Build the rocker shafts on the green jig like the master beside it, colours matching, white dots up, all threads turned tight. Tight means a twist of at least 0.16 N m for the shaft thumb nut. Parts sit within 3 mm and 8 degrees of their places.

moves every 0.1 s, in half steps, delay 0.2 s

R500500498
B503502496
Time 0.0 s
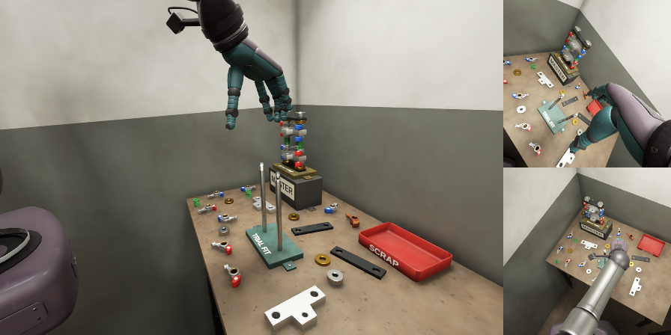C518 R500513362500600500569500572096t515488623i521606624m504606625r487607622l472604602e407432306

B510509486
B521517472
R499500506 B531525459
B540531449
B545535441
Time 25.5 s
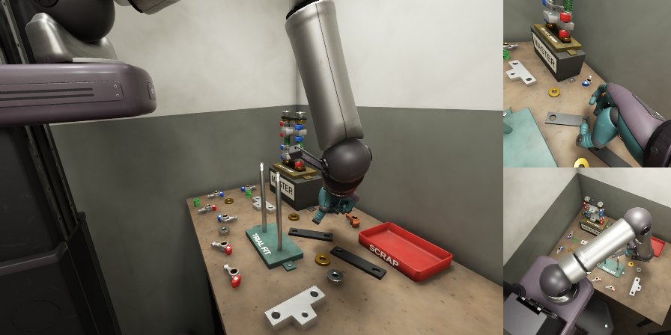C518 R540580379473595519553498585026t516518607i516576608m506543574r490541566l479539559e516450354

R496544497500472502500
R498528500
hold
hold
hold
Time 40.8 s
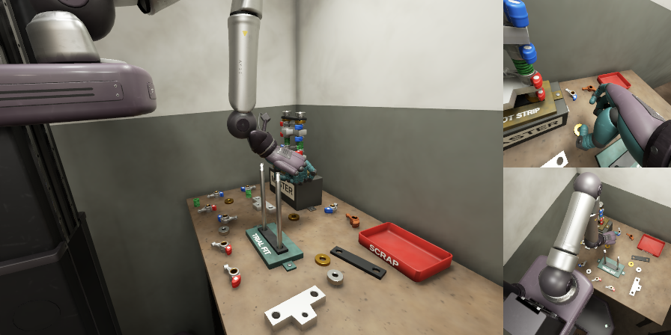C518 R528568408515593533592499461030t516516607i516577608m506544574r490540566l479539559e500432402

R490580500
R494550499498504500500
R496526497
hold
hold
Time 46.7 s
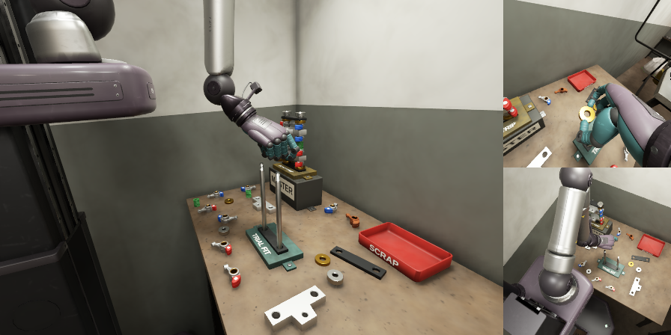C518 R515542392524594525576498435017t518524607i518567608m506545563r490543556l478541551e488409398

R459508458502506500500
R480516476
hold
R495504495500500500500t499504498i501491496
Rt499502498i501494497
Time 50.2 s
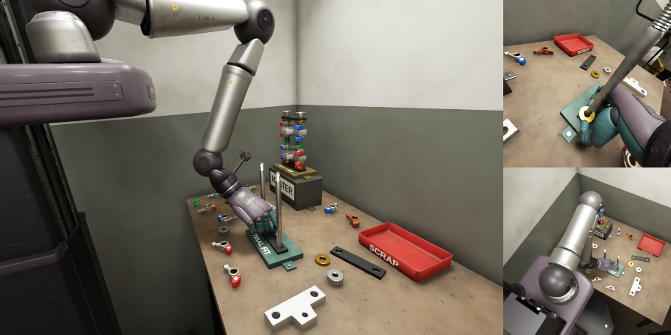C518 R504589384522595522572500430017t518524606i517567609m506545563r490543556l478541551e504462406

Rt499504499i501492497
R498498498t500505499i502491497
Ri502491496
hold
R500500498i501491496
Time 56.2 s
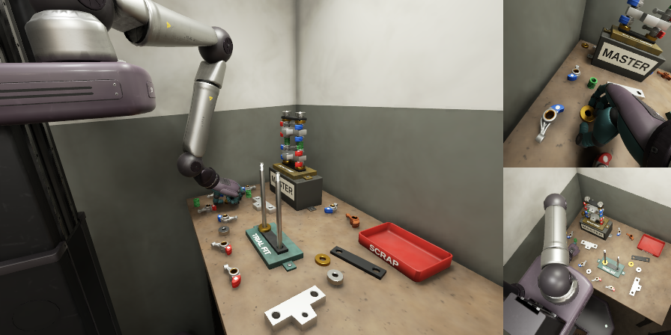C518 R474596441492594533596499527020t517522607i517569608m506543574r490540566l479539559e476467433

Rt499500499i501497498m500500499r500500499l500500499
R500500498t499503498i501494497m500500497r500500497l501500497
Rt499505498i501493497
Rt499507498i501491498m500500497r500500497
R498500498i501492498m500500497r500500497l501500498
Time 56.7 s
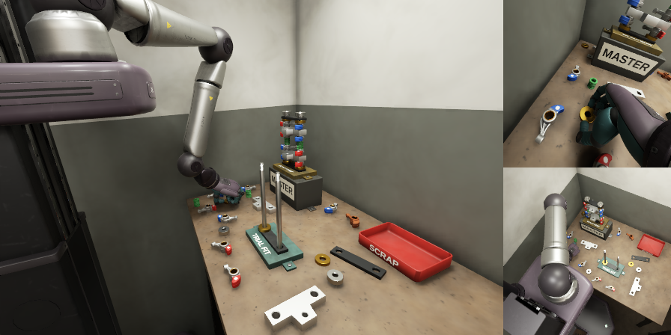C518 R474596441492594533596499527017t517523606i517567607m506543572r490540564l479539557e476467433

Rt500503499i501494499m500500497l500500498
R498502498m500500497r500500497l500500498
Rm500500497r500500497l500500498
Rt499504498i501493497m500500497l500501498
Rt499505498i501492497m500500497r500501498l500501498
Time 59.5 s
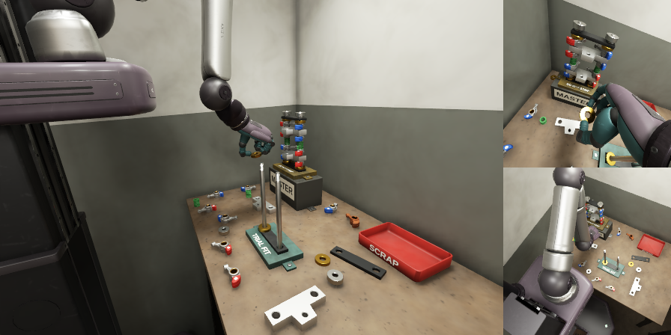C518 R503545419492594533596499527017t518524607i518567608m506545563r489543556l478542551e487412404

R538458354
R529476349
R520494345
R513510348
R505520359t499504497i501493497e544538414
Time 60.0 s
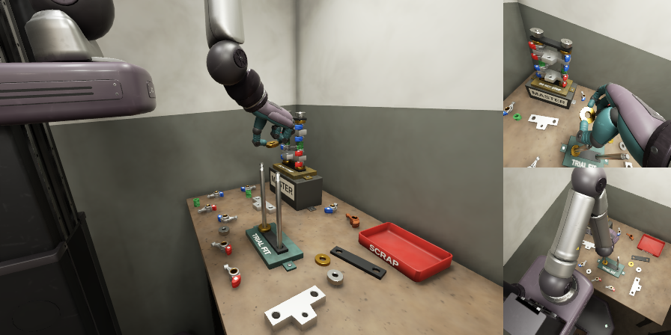C518 R513534392492594533596499527017t518524607i517567608m506545563r489543556l478542551e490401380

R502526378t499502498i501495498
R500526409m500500501r500500501l500499501
R499524437m500499502r500499501
R498518463l501499502
R499510484
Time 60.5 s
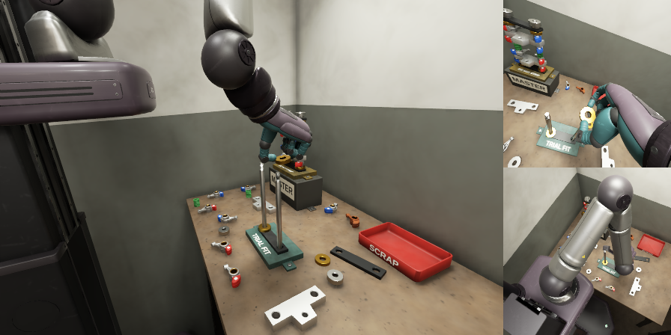C518 R515538364492594533596499527017t518524607i517567608m506545563r490543556l478542551e499408361

hold
hold
hold
hold
hold
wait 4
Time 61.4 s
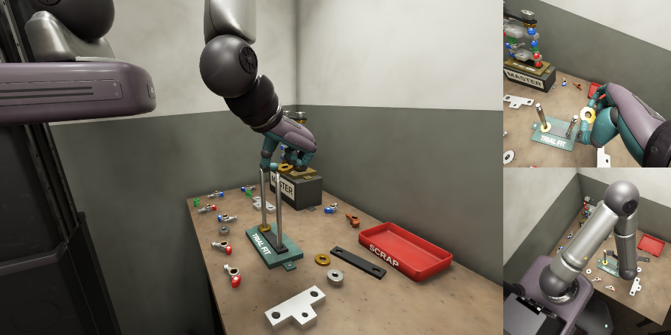C518 R515540361492594533596499527017t518524607i517567608m506544564r490542557l478541552e500410360

hold
R498498502
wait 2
R490502510497500504500
R482504519495500507500
R479508525494500509500
R482512523495500507500
R487518516
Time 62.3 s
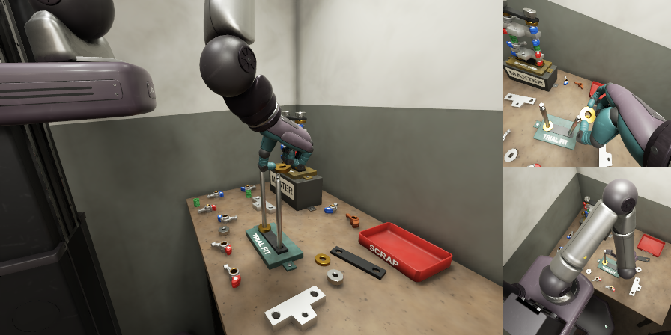C518 R514540363490594532596501527017t518524607i517567608m506544564r490542557l478541552e500409361

R491524506
R496528501
R498532500
R498540500
R498554500
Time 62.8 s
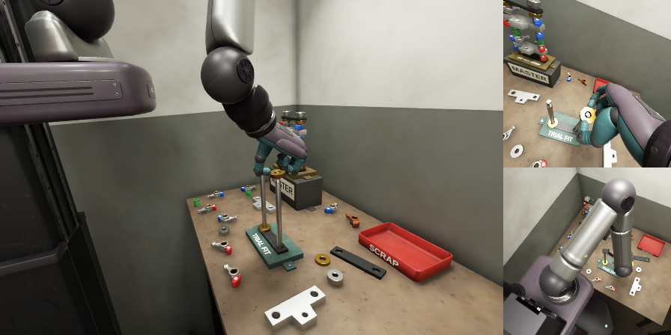C518 R512545365487595530596504527017t518524607i517567608m506544564r490542557l478541552e502412364

R498574500
R498592500
R498604500e548614494
R498610500m500500501r500500501e541620495
R498612500t500503498i501494498m500501500r500501500e535618496
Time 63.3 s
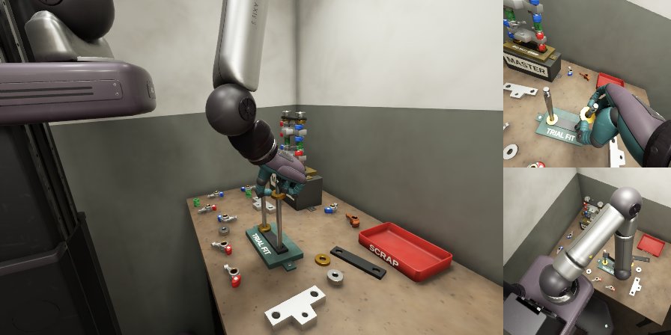C518 R512558366487595530596505527017t518524607i517567608m506544564r490542557l478541552e509425363

R498612500t500504498m500501499r500501499l500501499e526620490
R498604500t500505497i501493497e519608493
R498594500t499504498m500500498r500500498
R498576500t499505498l500500499
R498558500t499506497i501492496
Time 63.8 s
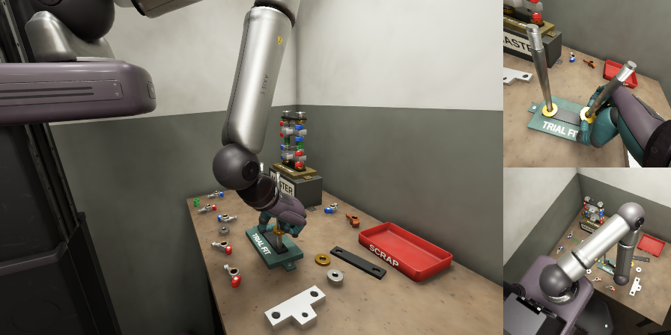C518 R512580365487594530596505527017t518524607i517567608m506545564r490543557l478542552e516448361

R498536500t500505497i501492497
Rt500504497i501493497
Rt500502498i501495498
Ri501494498m500500501r500500501
Rt498503499
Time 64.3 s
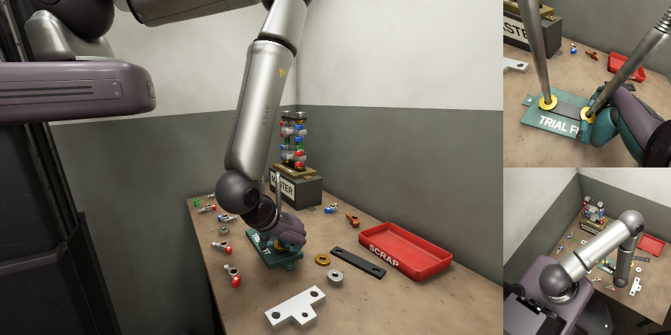C518 R512589366487595530596504527017t519524607i517567608m506545563r490543556l478542551e517459360

Rt498504499i501493498
R498498500t498505498i501492497r500501499
Rm500500499
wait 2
Rt499504499i501493498
R498500500t500502499i501497499
R498502500t500499500i500501500
Rt500497500i500503500
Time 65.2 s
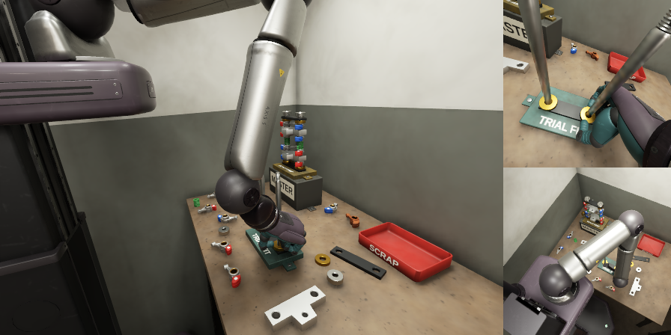C518 R512589366487595530596504527017t518524607i517567608m506545562r490543556l478542551e517459360

Rt499494500i499505500
Rt497490502i498511500m500499505r500498504l501499503
Rt498494500i499509499m500499506r500499503l500499503
Rm500500507r500498507l501498506
Ri500501500m500500506r500499504l500499504
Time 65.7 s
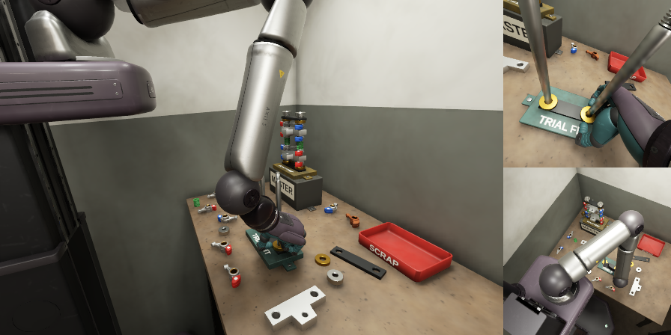C518 R512590366487595530596504527026t517518607i516573608m506545563r490543556l478541551e517460360

R498486500500500498500m500500505r500500504l500500503
R498472498501500496500m500499504r500500502l500500502
R499452494503496492500m500500502r500500502
R502438488504492491500
R504438487504490491500r500500502l501500501
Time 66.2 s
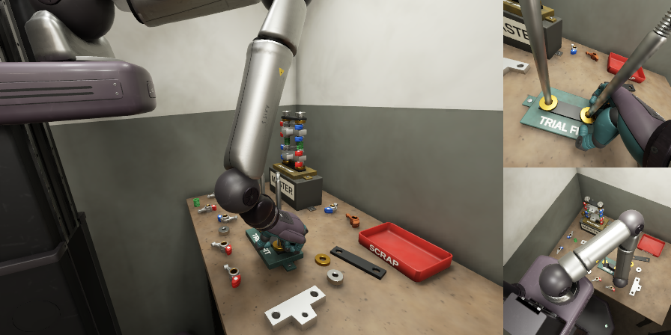C518 R512588366488595530596504527031t516515607i516579608m506544573r490541563l478540557e517458360

R504448489501490494500r500499501
R502466490r500499501
Rl500499501
hold
R498498500500498500500
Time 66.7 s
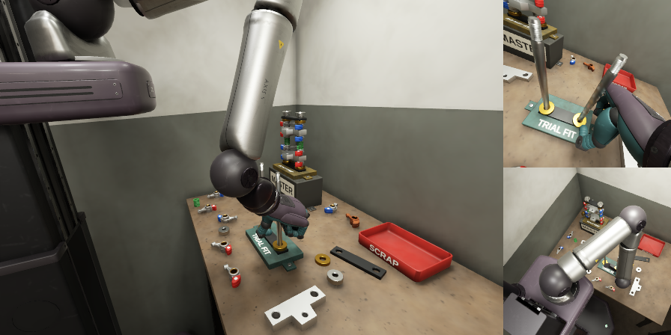C518 R513578363491595531595498532031t516515607i516579608m506544574r490540566l479540559e516450359

hold
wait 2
Rt500499503i499502504
Rt502494510i498509512
Rt501485516i499519516
Rt497477513i500520512
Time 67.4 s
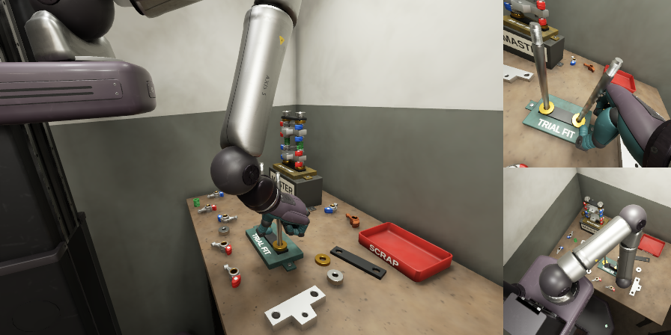C518 R513577363491595530594498534031t516515608i516579609m506544574r490540566l478539560e516449359

Rt500480506i502515504
Rt499488500i501507500
Rt500495499
hold
hold
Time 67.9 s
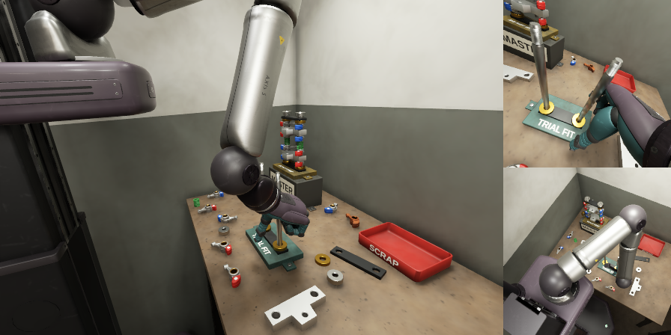C518 R513577363491595530594498534069t516490624i515605624m506544574r490540566l478539560e516449359

R501480496500494500500t500503501i500497501
R503458492500486500500t500513501i500488501
R508424487500476502500i500488501
R511396484498466502500t500512500i500489500e475398524
R513372484498458502500t500511500i500491500e464378530
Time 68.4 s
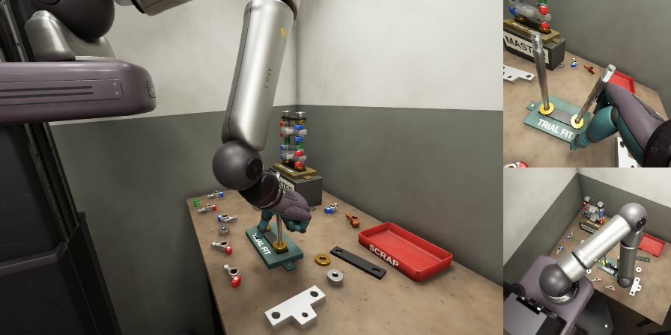C518 R513573363489595530593499538059t516496625i515595626m506544574r490540566l478539560e516446359

R508360489498452500500t500513500i500490500e453372536
R492360511500448500500t500513500i500490500e445374547
R471368537500444500500t500511500i500491500e437382558
R446394572500444500500t500501500i500499500e435398568
R429420599500448500500t500506499i500493499m500500499r500500499l501501499
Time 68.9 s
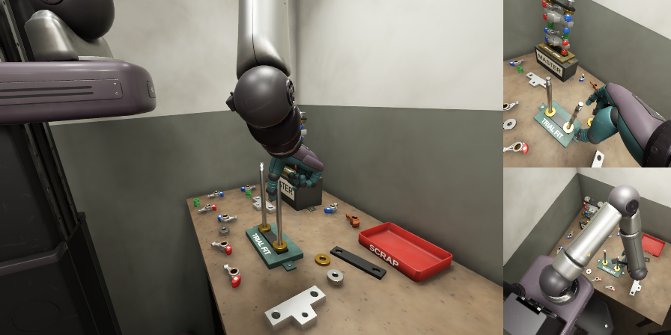C518 R515548361481595524577499564033t515514624i515580626m506544574r490540566l478539560e508424365

R416450617500452500500t500502500i500496500m500500501r500500501l501500500
R409472624500456500500t500503500i500496500m500500501r500500501
R404494627500458500500t500503500i500496499m500500501r499500500
R402514625500458500500t500501500i499500500r500500499
R402534618500454500500r500500499
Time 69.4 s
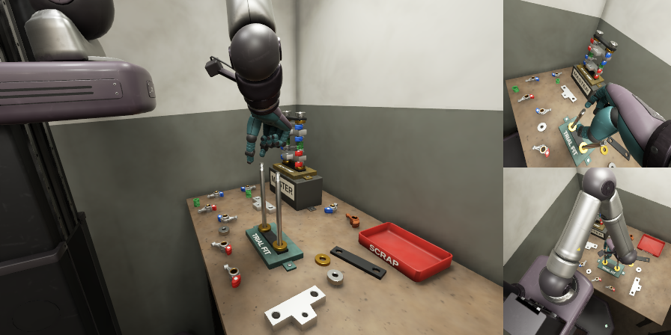C518 R500535382474595516551499586024t515519624i515573626m506544574r490540566l479539560e496407379

R403552613500452500500i500502500
R404572603500450500500e502562590
R408588591500448500500e507582595
R414602582500448498500e509600595
R418612573500448498500e508610593
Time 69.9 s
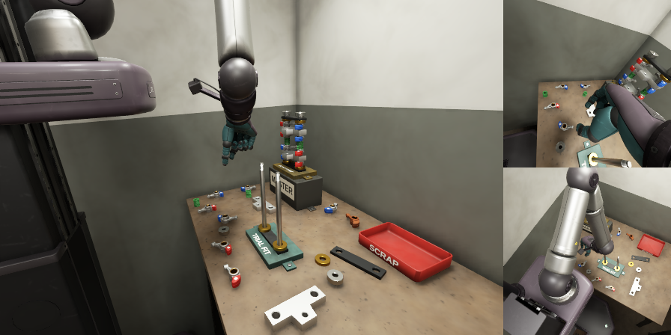C518 R481544404471595506521500598023t515520624i515573625m506544575r490540566l479539560e492410394

R421618567500450498500e503616586
R426622560500452498500e493618584
R436616551502458500500e489616571
R448604539502466500500
R465584526502478500500
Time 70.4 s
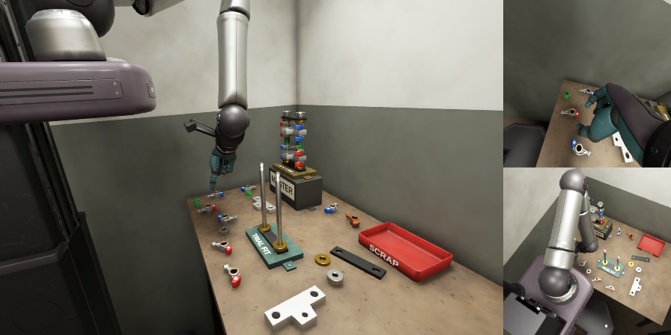C518 R465567418471596495485501599023t515520624i515574625m506544575r490540566l479539560e493431413

R477562514
R489536506500494498500
hold
R498506500
hold
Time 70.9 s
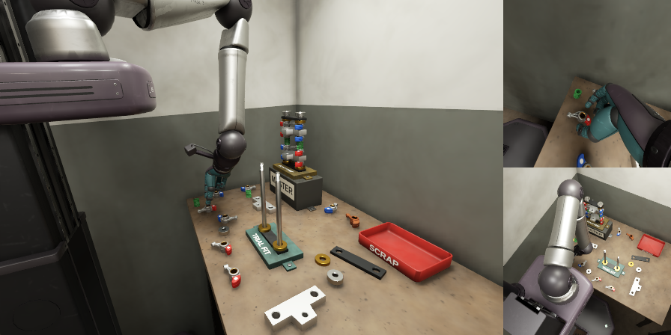C518 R459581423472596492473500596023t515520624i515574625m506544575r490540566l479539560e491448420

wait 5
R501498496
hold
hold
hold
R498510502500502500500
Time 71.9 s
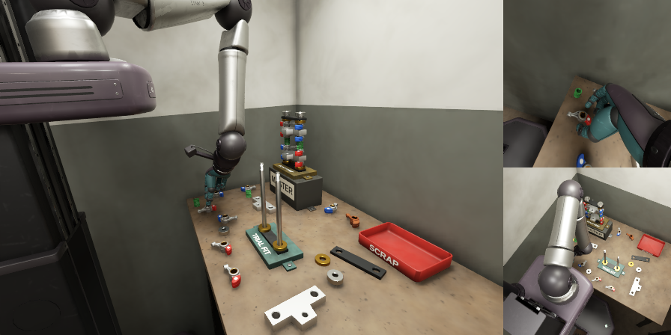C518 R459582423472596492472500596023t515520624i515574625m506544575r490540566l479539560e491449421

R497522508
R496534509500504500500
R498538510
R499536506
R500528502
R500518500
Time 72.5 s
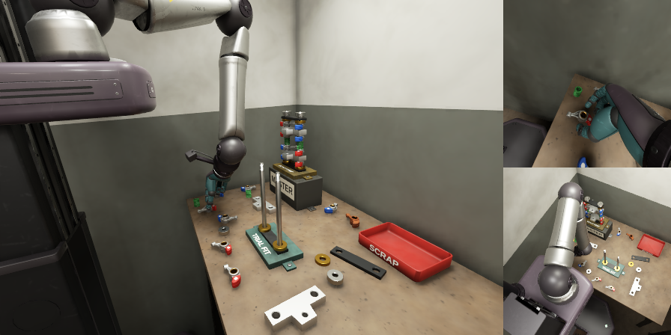C518 R459587425472596492474500597023t515520624i515574625m506544575r490540566l479539560e492454421

hold
hold
R498500498
hold
hold
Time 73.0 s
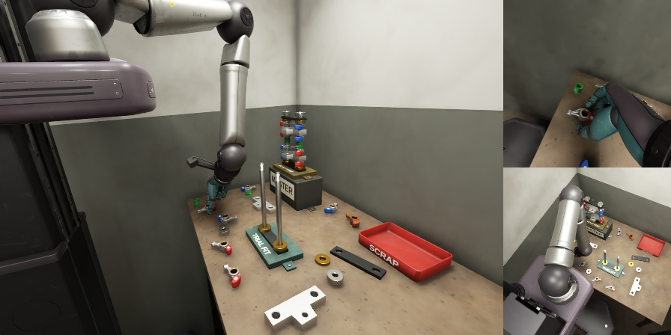C518 R459590425472596492474500597023t515520624i515574625m506544575r490540566l479539560e492457421

Rt500512500i500489500
hold
Rt499512500i500489500
Rt500502499i500497499
Rt500507498i501492498m500500498r500500498l500501498
Rt501513495i502486495m500500497r500500497l500500497
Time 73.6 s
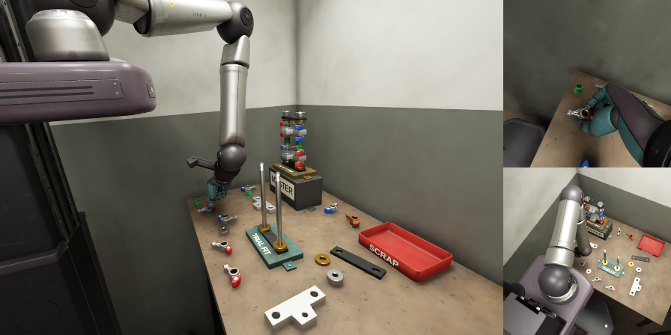C518 R459590425472596492474500597009t515530625i515565626m506544575r490540566l479539560e492457421

R498490498t502516495i503485495m500500497r500500497
R498472498t502517495i503484495m500500497r500500497l501500497
R509452494502510500500t502516495m500500497r500500497
R525436486502528500500m500500497r500500497l501501498
R543424477500548500500m500500497r500500497l500500498
